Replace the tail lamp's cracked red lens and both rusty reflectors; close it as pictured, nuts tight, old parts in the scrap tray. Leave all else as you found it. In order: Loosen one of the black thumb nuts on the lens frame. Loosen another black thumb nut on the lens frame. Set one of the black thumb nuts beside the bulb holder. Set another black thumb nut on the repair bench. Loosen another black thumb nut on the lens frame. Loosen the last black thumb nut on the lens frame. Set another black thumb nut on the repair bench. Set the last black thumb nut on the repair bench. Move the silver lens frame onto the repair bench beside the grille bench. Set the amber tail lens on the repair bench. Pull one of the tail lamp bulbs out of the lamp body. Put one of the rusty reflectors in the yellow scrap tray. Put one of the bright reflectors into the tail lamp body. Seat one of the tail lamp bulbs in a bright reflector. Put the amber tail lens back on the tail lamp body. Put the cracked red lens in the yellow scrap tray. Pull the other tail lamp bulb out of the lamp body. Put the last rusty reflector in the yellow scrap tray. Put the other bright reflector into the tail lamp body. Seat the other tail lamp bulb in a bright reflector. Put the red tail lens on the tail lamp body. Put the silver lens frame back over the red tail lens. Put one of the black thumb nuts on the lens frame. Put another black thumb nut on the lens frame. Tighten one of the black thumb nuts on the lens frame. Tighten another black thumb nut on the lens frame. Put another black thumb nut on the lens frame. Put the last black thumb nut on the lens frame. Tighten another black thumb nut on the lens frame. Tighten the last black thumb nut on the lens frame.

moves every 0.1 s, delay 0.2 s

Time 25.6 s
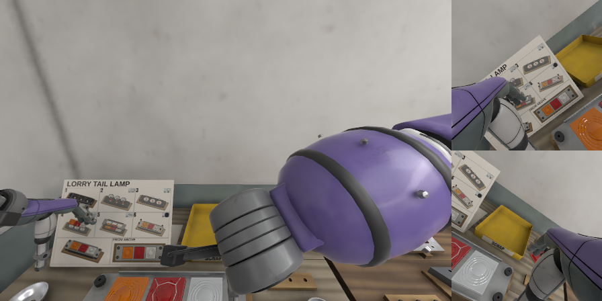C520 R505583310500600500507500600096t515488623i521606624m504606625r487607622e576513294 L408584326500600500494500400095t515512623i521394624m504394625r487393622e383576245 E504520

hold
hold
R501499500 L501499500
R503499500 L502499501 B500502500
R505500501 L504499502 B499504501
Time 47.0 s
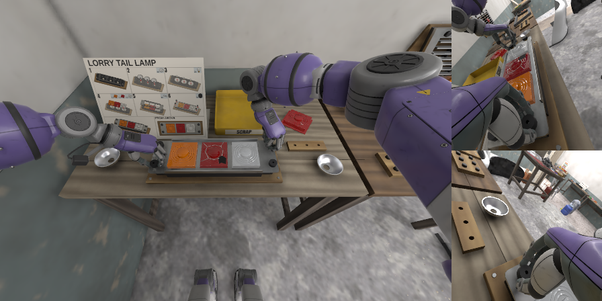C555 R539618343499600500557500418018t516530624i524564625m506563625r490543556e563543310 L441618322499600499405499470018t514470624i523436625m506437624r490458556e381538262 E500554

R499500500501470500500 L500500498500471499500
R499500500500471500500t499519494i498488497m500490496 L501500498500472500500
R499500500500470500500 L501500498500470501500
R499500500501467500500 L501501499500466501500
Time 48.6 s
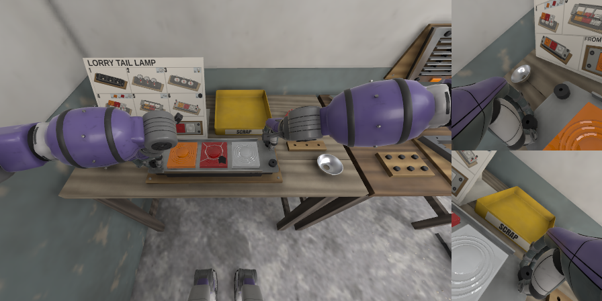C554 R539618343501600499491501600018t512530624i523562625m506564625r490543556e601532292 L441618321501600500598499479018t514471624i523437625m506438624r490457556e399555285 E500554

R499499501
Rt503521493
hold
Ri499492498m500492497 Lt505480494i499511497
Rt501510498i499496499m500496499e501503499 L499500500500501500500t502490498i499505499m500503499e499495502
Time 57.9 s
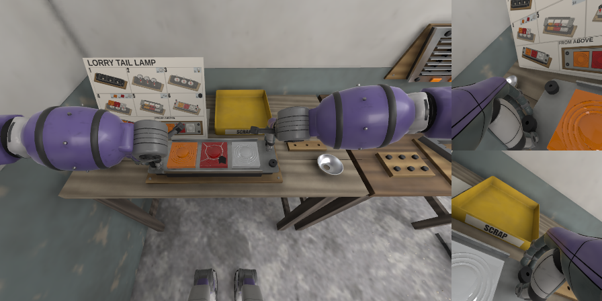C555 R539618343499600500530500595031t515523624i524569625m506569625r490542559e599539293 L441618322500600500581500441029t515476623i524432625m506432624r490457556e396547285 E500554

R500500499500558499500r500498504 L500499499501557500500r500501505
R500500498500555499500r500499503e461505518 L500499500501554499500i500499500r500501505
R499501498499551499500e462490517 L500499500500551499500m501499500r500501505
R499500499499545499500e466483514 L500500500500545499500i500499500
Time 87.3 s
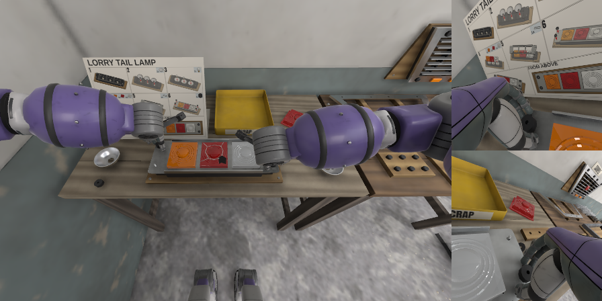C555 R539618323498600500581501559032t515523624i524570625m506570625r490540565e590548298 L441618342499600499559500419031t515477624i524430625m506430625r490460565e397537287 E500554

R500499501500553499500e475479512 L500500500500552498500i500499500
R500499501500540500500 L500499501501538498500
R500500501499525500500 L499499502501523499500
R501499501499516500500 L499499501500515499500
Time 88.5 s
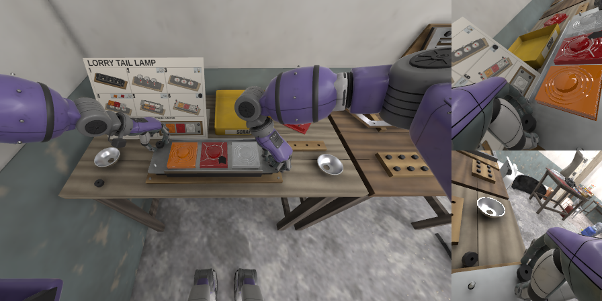C555 R539618323500600500577500436033t515523624i524570625m507571625r490540566e575540307 L440618341500600500437500422032t515477624i524429625m506429625r490460566e390522278 E500554

R500500500500518500500 L499500499500519499500
R500501499500518500500 L499500499500520500500e498523496
R501500500500519501500 L500500500500520500500
R501500501500528501500 L500501500500528500500
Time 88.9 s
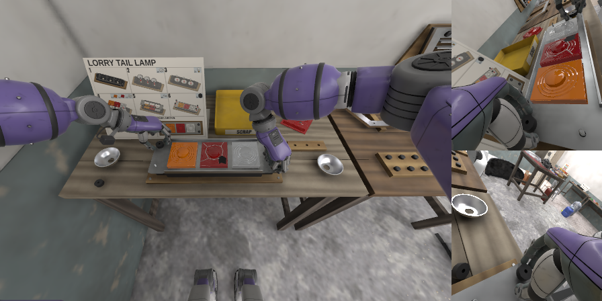C555 R539618323501600500556500417033t515523624i524570625m507571625r490540566e577541306 L440618342500600500418500442032t515477624i524429625m506429625r490460566e387533275 E500554

R500500500500542500500 L501500500501542500500
R500500500500551500500 L500500500501551500500
R500500500500555501500 L500500501500556500500
R501501500500557501500 L501501501500558500500e542509540
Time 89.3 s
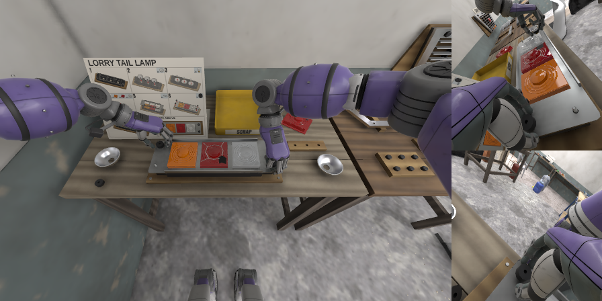C555 R539618323500600500524500403033t515523624i524570625m507571625r490540566e582543304 L440619342500600500403499474032t515477624i524429625m506429625r490460566e391540279 E500554

R501500500500558500500 L501501500500558500500
R501500500500557500500 L500500500500558501500
R500499499501558501500 L500500500501558502500e545496528
R500499499501555501500 L500500501501555502500
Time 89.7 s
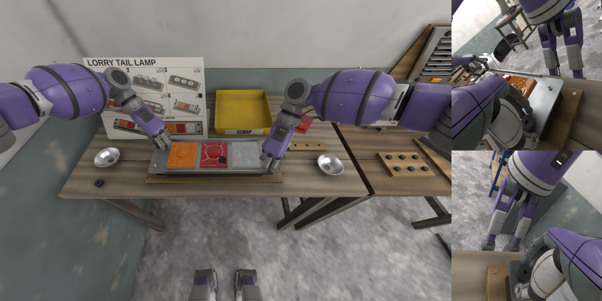C555 R539618323501600500444500417033t515523624i524570625m507571625r490540566e597545294 L441618341501600500416501555032t515477624i524429625m506429625r490460566e407545294 E500554

R500500500501549501500 L499500501501550502500
R499501500500546501500 L498501501500547502500e517492510
R498499499501530501500 L498499502501530502500
L499499501500512501500
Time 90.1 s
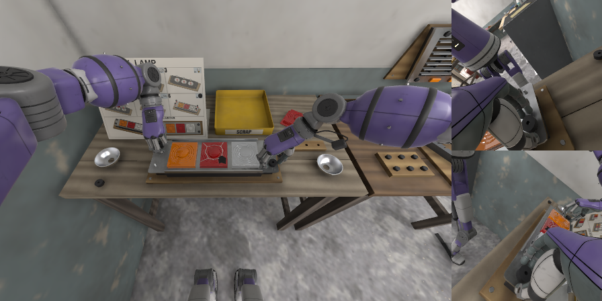C554 R540619323501600500401501486032t515523624i524570625m507570625r490540566e611542280 L441618342502600500484500599032t515477624i524429625m506429625r490460566e421545303 E500554

R499499500500501501500
hold
R500500500500500500500 L500501500
hold
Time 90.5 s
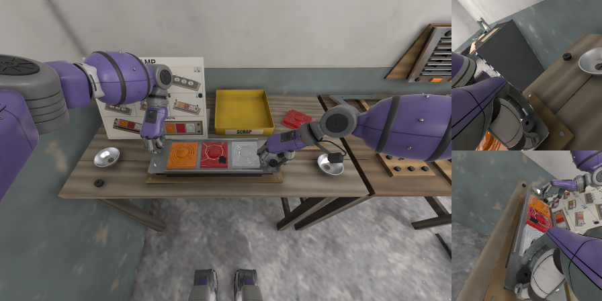C555 R539618323500600500402500521033t515523624i524570625m507571625r490540566e614540276 L441618341501600499520500598032t515477624i524429625m506429625r490460566e424542305 E500554

hold
R500501500500499500500t500501500m500499500 Lt500499500i500501500m500501500
R500501500500497500500t500504500i500494500m500495500 L500500500500498500500t500496500i500506500m500504500
R500500500500495500500i500491500 L500500500500496500500i500504500
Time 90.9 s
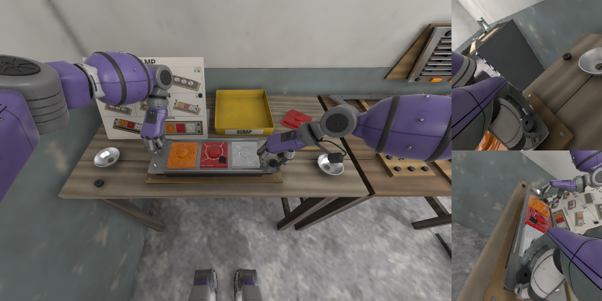C555 R539618323500600500402500521033t515523624i524570625m507571625r490540566e614540276 L441618341500600500520500598032t515477624i524429625m506429625r490460566e424542305 E500554

R500499500500493500500t500501500i500496500m500495500 L500500500500493500500t500496500i500504500m500504500
R500500500500488500500t500499500i500496500m500495500 L500500500500488500500t500496500i500504500m500504500
R499500500500481500500t500503500i499500500m500499500 L500500500500480500500t500501500m500504500
R500501500500465499500t501511498i499497499m499497499r500500498 L499500500500464500500t500499500i500499500m500499500e488503494
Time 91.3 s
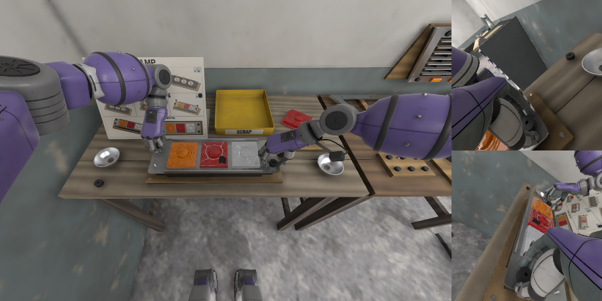C555 R539618323500600500401500514025t515525624i524563625m507566625r490540566e614541277 L441618341500600500514500599025t515474624i524434625m506433625r490460566e423542304 E500554

R500500500500450499500t502520495i499492498m499493497r500500497 L499500500500450500500t501491498i499502499m500502499r500500499
R499499501500443500500t501523493i499489497m499490496 L499500501500444500500t502482495i499507498m500506498r500500497
R498500501499441500500t500521493r500500497 L499501500500442500500t503477493i499510497m499509497e458499475
R498500500500441500500t500521493i498488496m500491496r500500497 L499500499500441500500t503479493r500500497
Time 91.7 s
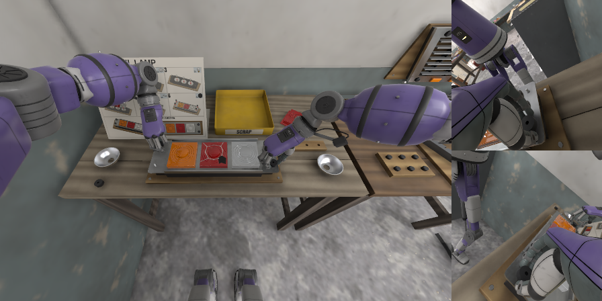C555 R540618323500600501406501466020t516528624i523563625m506563625r490540564e607544284 L440618342500600500464500593022t514473624i524435625m506435625r490460566e418544302 E500554

R498499500500441499500e459497531 L500499499500441499500t504479493i498511497m500509496r500500497e454493464
R498499500500443499500t499521493r500500497 L500499499500443499500
R498499501500444499500m500492497 L500499500500444499500r500500497e464489462
R498499501501450499500 L500499499501450499500r500499497
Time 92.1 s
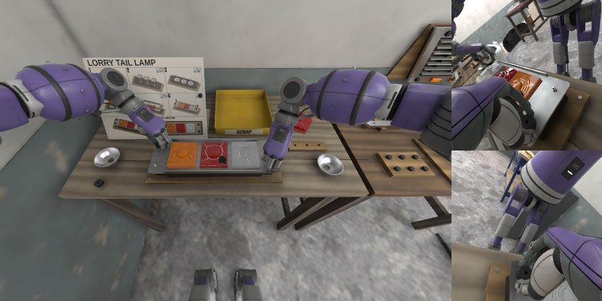C555 R540618322499600500467500406018t517528624i524562625m506561624r490540561e591545298 L440618341499600500405499532018t513470624i524437625m506437624r490460562e399543289 E500554

R498499501501458499500r500501498 L500500499501458499500
R498500501501462499500 L500500500500462500500e489482485
R498500501501468499500 L500500500500469500500r500499498
R498499501500473500500t498520494i498487496r500501498 L500500499501474500500
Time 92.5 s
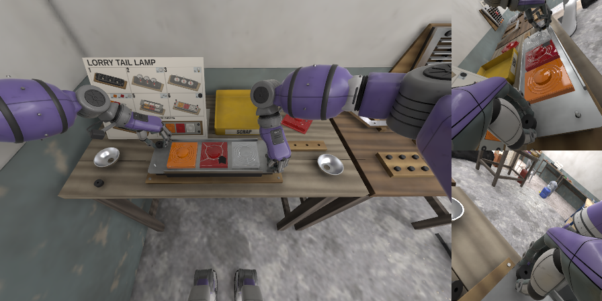C555 R540618322499600500540500408018t517529624i524563625m506562625r490541558e580543304 L440618341499600500409499459018t514470624i524437625m507437624r490459558e388538275 E500554

R498499500500476500500 L500500499501477500500e498491496
R498500500501477500500 L500500499500477499500m499509497r500499499
R498500500501477500500 L500500499500476499500
R498500500501473500500 L501500499499472500500
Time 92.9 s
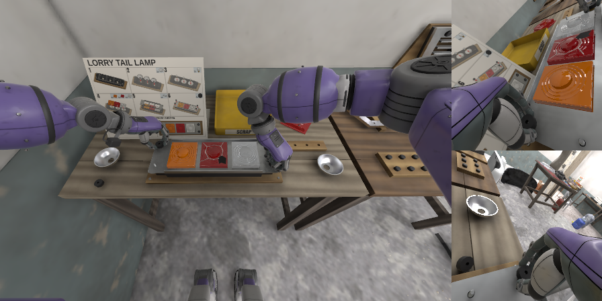C555 R539618323500600499574499433018t516530624i525563625m506563625r490542556e576542306 L440618341499600500433499426018t514470624i524436625m507437624r490458557e386531273 E500554

R498500500501467500500 L500500500499468501500
R498500500501464501500t501519493i497486495m500489495r500501500e500488502 L500500500500464500500
R499500500501458501500 L500500500501457500500
R499500501501449500500 L500500500500448501500
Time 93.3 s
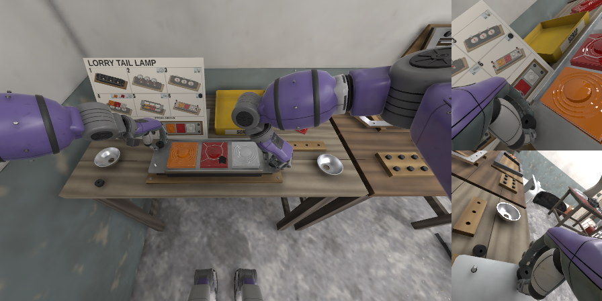C555 R540618323501600499595499467018t515530624i525563626m506563625r490542556e575539307 L441618341500600499468499405018t513470624i524436625m506436625r490457556e385536272 E500554

R499500501500444500500 L500500501500443501500e525512533
R498499501500442501500 L500500501500442501500
R498500500500441501500e532488484 L499500501499441501500e536513536
R498500500500441501500e546501474 L499500500499441501500
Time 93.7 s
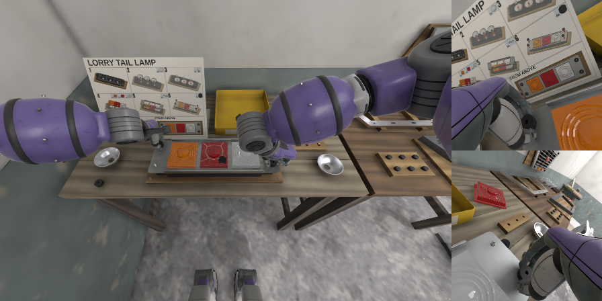C555 R540618323501600500593500538018t514529624i524562625m507563625r490543556e579533306 L441618341501600500539500408018t514470624i524437625m506437625r490457556e391542280 E500554

R498500499500442501500t505520494i497488496e558512462 L499500500499441501500
R498500499500443501500e561521450 L499500500499442501500
R498500499500441501500e556520444 L499500500498440501500e533513520
R499500499500442501500 L500501499498442500500t506478493e530498519
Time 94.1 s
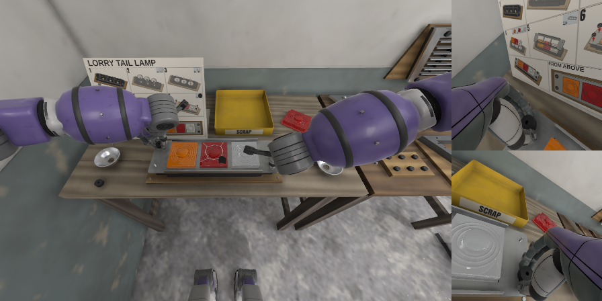C555 R539618323500600499531501595018t512529624i524561625m507563625r490543556e596532296 L440618342501600501595500470018t514471624i524437625m506438624r490457556e405548293 E500554

R499499500501456501500 L500500499499456500500e522490515
R499499500501480501500 L499500500499480500500
Rt505522493i498489496m499491497 L499500500499495500500
hold
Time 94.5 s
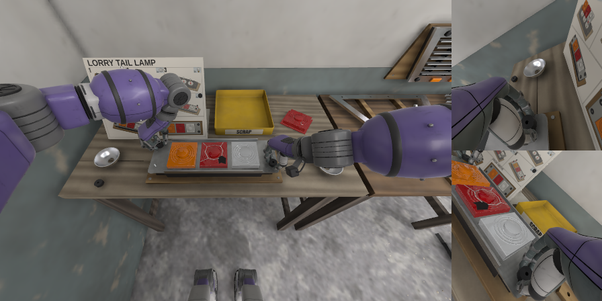C555 R539618323501600500453500588019t514528624i523561625m507562624r490543556e613533279 L440618342500600501588500547018t514471624i524437625m506437624r490457556e417549300 E500554

Rt504521493i498490496 Lt504479494m500508497
Rt502510497i499495498m500496498e501505498 Lt502490498i499505499m500504499
R499500500500502500500t500499500i501500500m501500500 L499500500499502499500t500501500i500499500m499500500e500495501
R499500500500504500500i500501500m501501500e501507498 L499500500499504499500m500499500e500492502
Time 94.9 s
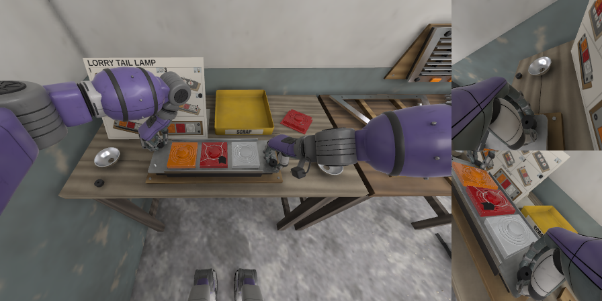C555 R539618323500600500450500586019t514528624i523561625m506562625r490543556e613533278 L441618342499600501586500551018t514471624i524437625m506437625r490457556e418549301 E500554

R499499500500506500500t500499500i500502500m500502500e501508498 L500500500499506500500t500501500i500498500m500498500
R499500500500510500500t501499500i500503500m500502500 L500501499499510500500t501501500i500498500m501498500
R500500500500516500500t501497500i500503500m500503499 L500500499500516499500t501503500i500497500m500497500e494493499
R500500500499529500500t501496500i500506500m500506500r500498504 L499500499500528499500t501505500i500495500m500495500r500502504
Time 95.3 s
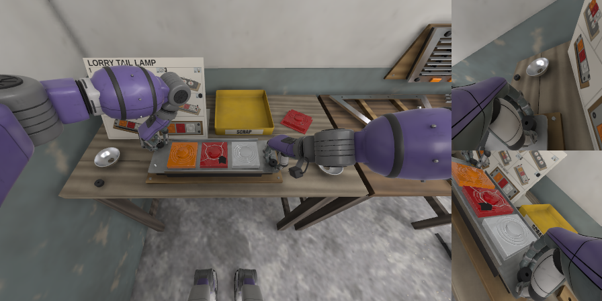C555 R539618323500600500453500588022t513525624i524562625m507563625r490543556e614536277 L440618342500600500588500548021t514473624i524436625m505436625r490457556e418546301 E500554

R500501500499545500500t501497500i500506500r500497506 L500500500500544500500t500504500r500501505
R499501500500556500500t501500500r500497507e466517537 L500500500500555500500t500501500r500501506e475485487
R499500500501558499500r500499506 L500500499500558500500r500501506
R500499501501559499500r500500504e455517536 L500500500500559500500m501499500
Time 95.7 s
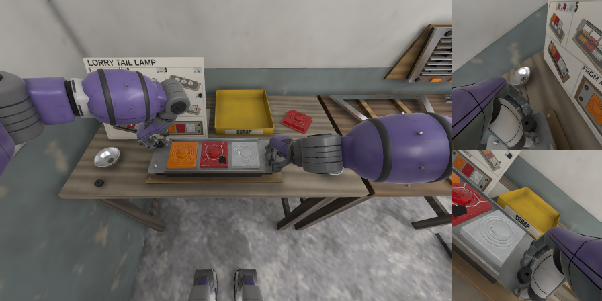C555 R539618323500600499496501600032t514522624i523568625m506569625r490541559e609542282 L440618342500600500600500505031t515477624i524431625m506431625r490459559e413543299 E500554

R500501499499559499500e454503535 L500500500500557499500r500501503
R500500499499558499500r500500501e452484534 L500499500500557499500
R500499500499557498500r500500501e455473529 L499500500500557499500r500500501
R500499501500557498500e463476520 L499500500500556499500
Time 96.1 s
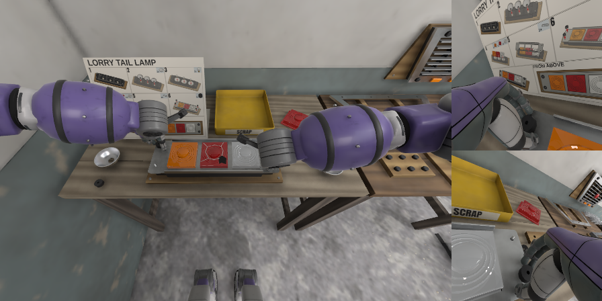C555 R539618323499600500566501575032t515523624i524570625m506570625r490540565e592547298 L441618342500600500575500434032t515477624i524430625m506430625r490460565e399537289 E500554

R500499501500556499500e472483513 L499500499500555499500
R500499501499546500500 L500500500501544499500
R501499500499531500500 L500500501501530499500
R501500500499519500500 L499499502500518499500
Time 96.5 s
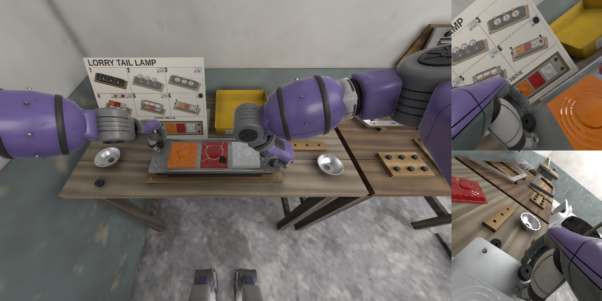C555 R539618323500600501600500490032t515523624i524570625m506570625r490540566e577538307 L441618341499600499490499401032t515477624i524430625m507429625r490460566e388532276 E500554

R500500501500515500500 L499499502500514499500
R500500500500514500500e499500501 L500500501500513499500
R500500500500514500500 L500500500500514500500
R500500500500513500500 L499500500499514500500e509485510
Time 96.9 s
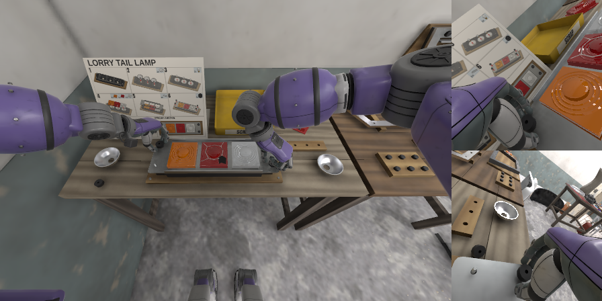C555 R539618323500600500589500455032t515523624i524570625m506570625r490540566e575539307 L441618341500600500456500410032t515477624i524430625m507429625r490460566e387528275 E500554

R500500500500514500500 L499499501500514500500e506492506
R500500500500514500500 L500500501500514500500e500502500
R500500500500516500500 L500501500500516500500
R500501500500518500500 L500501500500519500500
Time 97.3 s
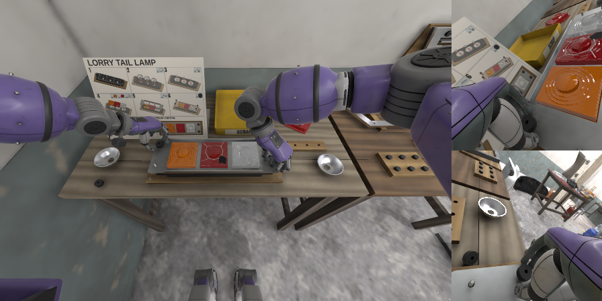C555 R539618323500600500578500437032t515523624i524570625m506570625r490540566e575540307 L440618341500600500438500421032t515477624i524430625m507429625r490460566e390522278 E500554

R500500500500520500500 L500500500500520500500e492530491
R500499500500519500500 L500499500500519500500
R501500500500519500500 L499500499500519500500e499521498
R500500501500523500500 L500499500501524499500
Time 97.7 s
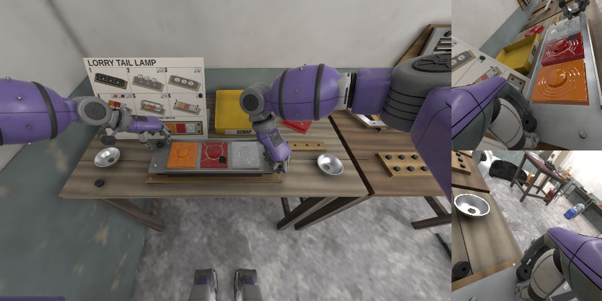C555 R539618323500600500558500419032t515523624i524570625m506570625r490540566e577541306 L441618342500600500420500440032t515477624i524430625m507429625r490460566e388532275 E500554

R500501500500536501500 L500501500500536500500
R500500500500547501500 L501500501500547500500
R501500500500554501500 L501501500500554500500
R501500500500557500500 L501501500500558500500e540508540
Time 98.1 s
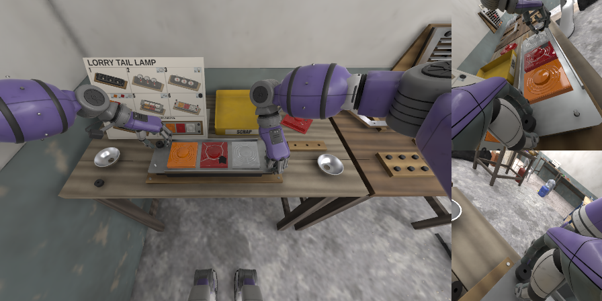C554 R539618323500600500522500402032t515523624i524570625m506570625r490540566e582543304 L440618341500600500403500476032t515477624i524430625m507429625r490460566e390540278 E500554

R500500500500556500500 L501500500500558500500
R500500500500558501500 L500499501501559501500
R501500500500559501500 L500501500500559501500e547499530
R501500499500558501500 L500500500500558502500
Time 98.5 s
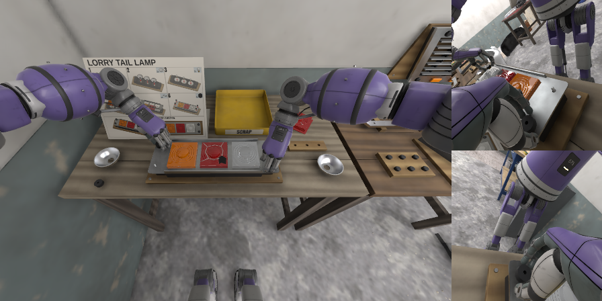C555 R539618323501600500444501417032t515523624i524570625m506570625r490540566e595545295 L441618341501600500417501556032t515477624i524430625m507429625r490460566e404544293 E500554

R500500499501553501500 L499499501501553502500e532492517
R500500499501548501500 L499500501501549502500
R499499499501537501500 L498500501501538502500
R499500499500518501500 L499501501500519501500
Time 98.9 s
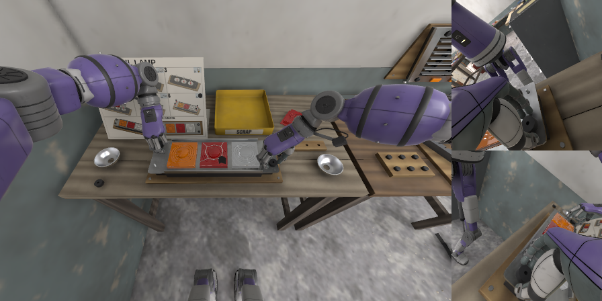C555 R539618323501600500401501488032t515523624i524570625m506570625r490540566e610543281 L441618341502600500486501599032t515477624i524430625m507429625r490460566e420544303 E500554

hold
R499500500
hold
hold
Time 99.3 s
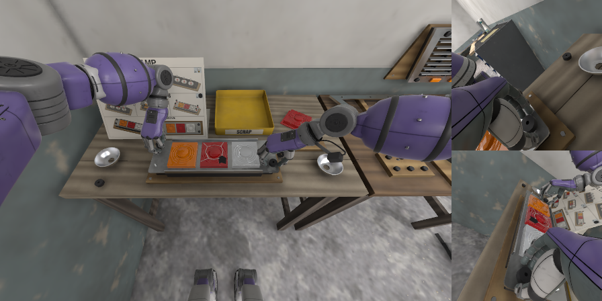C555 R539618323500600499402500521032t515523624i524570625m506570625r490540566e614541276 L441618341501600499521501598032t515477624i524430625m507429625r490460566e424543305 E500554

R500500500501499500500t500505500i500496500m500496500 L500500500501499501500t500495500i500505500m500504500
R500500500500497500500i500491500 L500500500501497501500
R500500500500495500500t500499500i500496500m500496500 L499500500500495500500t500495500i500505500m500504500
R500500500500493500500t500499500i500496500m500496500 L499500500500493500500t500501500i500505500m500504500
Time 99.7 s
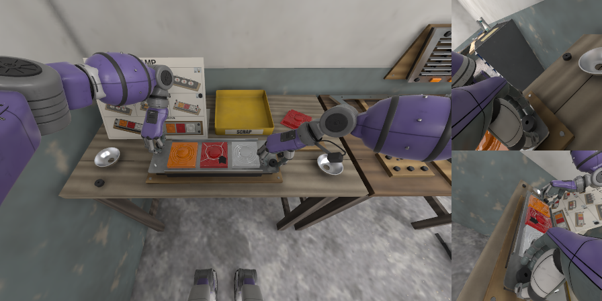C555 R539618323500600500402500520029t515524624i524568625m506568625r490540566e614541276 L441618342500600500519500598027t515475624i524432625m507431625r490460566e424542305 E500554

R499500500500488500500i500498500m500496500 L499500500500488500500t500501500m500504500
R500500500500481500500t500505499i500499500m500499500 L500500500500481500500t501495499i500501500m500501500
R500501500500465499500t501513498i499496499m500497499r500500498 L500500501500465500500t501488497i499504498m499503498r500500498e488502495
R500501500500450499500t501521495i499492498m499494497r500500497 L500500500500450500500t502482495i499506497m499505497r500500497
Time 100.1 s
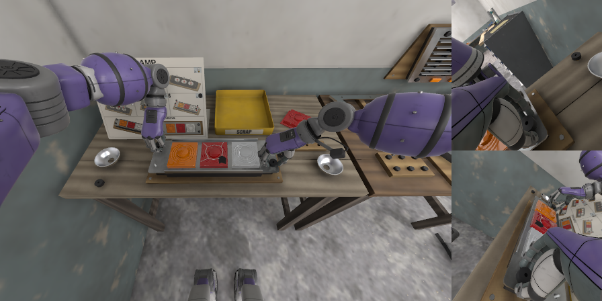C555 R539618323500600500400500505025t515524624i524563625m506563625r490540566e613542277 L440618342500600500504500600023t514474625i524437626m507436625r490460566e423543304 E500554

R499500501500443500500t501523493i499489497m499491496 L499500500500443499500t502482495i499508497m499506497
R498499501500442500500t501521493r500500497 L500499500500442499500t503482495i499509498m500506498r500500497e459498475
R498499500500442500500t500521493i498487496m500491497r500500497 L500499500500442499500t503480494i498510497m500508497r500500497
R498500500500442499500 L500499500500442499500i498511496e456493465
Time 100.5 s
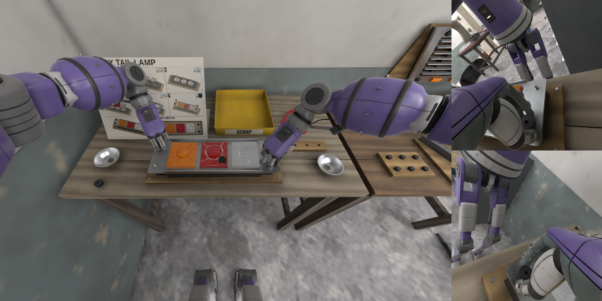C555 R540618322500600501423500437019t516529624i524563625m506562624r490540563e604545288 L440618341499600500436499577018t514471624i524437625m506436624r490460563e413544299 E500554

R498500500500441499500r500500497 L500499500500441499500t503479493i498512496m500509497r500500497
R498500500500444499500e465493521 L500499500500444499500
R498500501500451499500r500501497 L500499500501451499500
R498500501501458499500 L499499500501458499500r500499498e482485478
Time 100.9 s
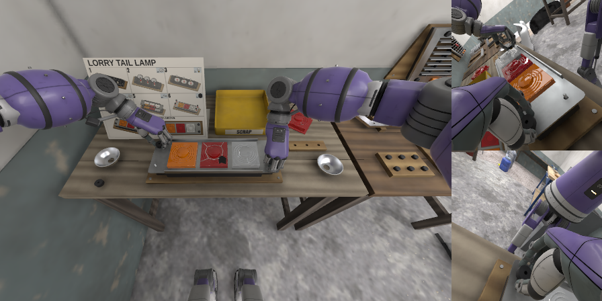C555 R540618323499600500498500400018t517529624i524562625m506561624r490540560e587546300 L440618342499600499400499500018t514470624i524437625m506437624r490460559e395542285 E500554

R498500501501462499500 L499499500501463500500
R498500501501468499500t499520493r500501499 L500499500500469500500
R498500501501474499500e491491505 L500499500500474499500r500499499
R498500501501476500500e491485505 L500500500500476499500e498492496
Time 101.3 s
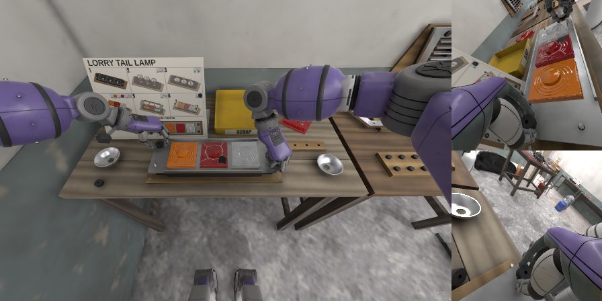C555 R539618323500600499552500415018t517529624i525563626m506562625r490541557e578543305 L440618342499600500415499447018t514470624i525437625m506436625r490459557e387535275 E500554

R499500501500477500500i497486495r500501499 L500500499500477500500
R498500501500477500500 L500499499500478500500t504481495i497511497m499508497r500499499
R498500500501473500500 L500500500500473500500t504483495i497510497
R498500500501468501500 L500500500500467500500t504481494i497511496
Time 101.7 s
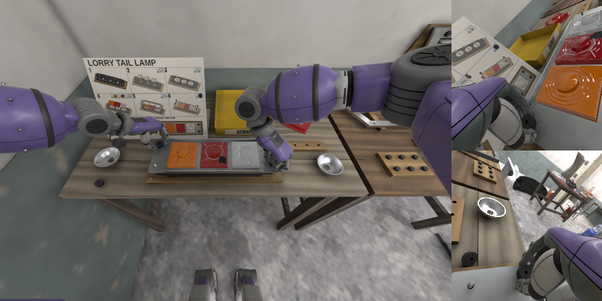C555 R540618323500600499582499442018t516530624i524563626m506562625r490542556e575539307 L440618341500600500443500418018t514470624i525437625m506436625r490458556e386532273 E500554

R498500501501466501500e499488501 L499500500500465500500t504478493i498513496m500509496
R498500501501460500500 L499500500500459500500
R499500501501451500500 L499500500500451501500
R499500501501444501500e517488494 L499500501500444501500e524513532
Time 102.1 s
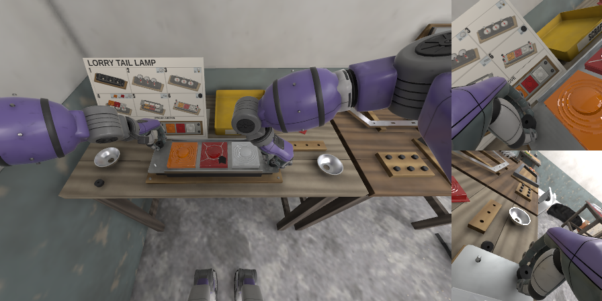C555 R540618323500600499598500480018t515530624i524563626m506563625r490543556e574535307 L441618341500600500481500402018t514470624i523437625m506437625r490457556e385537272 E500554

R499500500500442501500 L499500501499442501500
R498500500500442501500e533494484 L499500500499441501500e535513536
R498500500500441501500e547504474 L499500500499441501500
R498500500500442501500e557512463 L499500500499441501500
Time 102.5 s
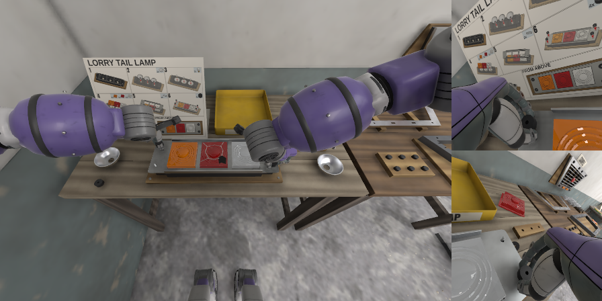C554 R540618323500600500583500556018t514530624i524562625m506563625r490543556e580530305 L440618342501600500556500417018t515471624i524438625m506437624r490457556e394543283 E500554

R498500499500443501500t505520494m500490496e560519452 L499500500499441501500
R499500500500443500500e553516448 L499500500499442501500e533513519
R499500500500442500500 L500501499498442501500t504478492i498511496m500507497e531499519
R499499500501455501500 L500500499498455500500e523489516
